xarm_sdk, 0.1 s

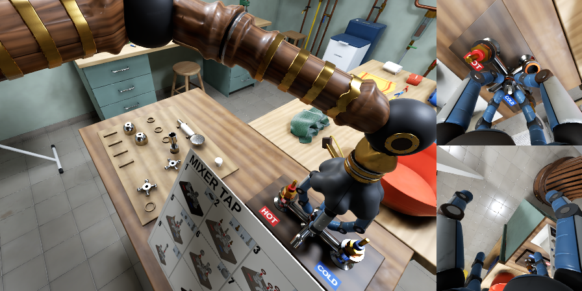R 557 -416 323, 0 0 -100, 0 100 0, 195, tips 0 -110 179, 109 0 179, 0 109 179, -109 0 179. L 777 138 104, 0 0 -100, 92 39 0, 39, tips 0 29 179, 29 0 179, 0 -29 179, -29 0 179. Base. Camera 439 43 569, 32 62 -71, 91 -41 4
right.set_servo_cartesian([557.4, -415.7, 322.8, -179.9, -0.1, -180.0])
right.set_gripper_position(850)
right.move_thumb(0.0, -109.6, 178.9)
right.move_index(109.4, 0.0, 179.0)
right.move_middle(0.0, 109.4, 179.0)
right.move_ring(-109.4, 0.0, 179.0)
left.set_servo_cartesian([776.5, 137.5, 104.3, 179.9, -0.1, 113.1])
left.set_gripper_position(169)
left.move_thumb(0.0, 29.1, 178.7)
left.move_index(29.0, -0.3, 178.8)
left.move_middle(-0.1, -29.4, 178.6)
left.move_ring(-28.8, -0.1, 178.6)
base.move(0.0, 0.0, 0.0)

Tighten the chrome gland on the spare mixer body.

right.set_servo_cartesian([557.3, -415.9, 322.8, -179.9, -0.1, -180.0])
left.set_servo_cartesian([776.7, 137.6, 104.3, 179.9, -0.1, 135.6])
left.set_gripper_position(170)
left.move_index(28.8, -0.3, 179.1)
left.move_middle(-0.2, -29.8, 178.6)
left.move_ring(-28.1, -0.1, 178.5)
base.move(0.0, 0.1, 0.0)
